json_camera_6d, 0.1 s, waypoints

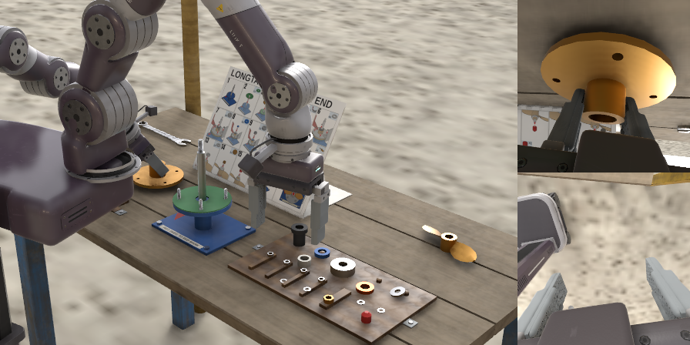R 45 83 1267, 0 91 42, 87 21 -45, 94. L -268 -15 2199, 52 63 58, -45 -37 81, 44. Base. Camera 945, 0 -91 -42
{"right": {"position": [0.045, 0.083, 1.267], "rotation": [0.501, -0.361, 0.787, 0.865, 0.211, -0.454], "gripper": 0.094}, "left": {"position": [-0.268, -0.015, 2.199], "rotation": [-0.727, 0.680, -0.092, -0.452, -0.373, 0.810], "gripper": 0.044}, "base": [0.000, 0.000, 0.000]}

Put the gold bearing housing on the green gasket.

{"right": {"position": [0.044, 0.083, 1.266], "rotation": [0.501, -0.364, 0.785, 0.865, 0.211, -0.455], "gripper": 0.094}, "left": {"position": [-0.247, -0.070, 2.131], "rotation": [-0.751, 0.659, -0.022, -0.371, -0.395, 0.841], "gripper": 0.034}, "base": [0.000, -0.001, 0.000]}
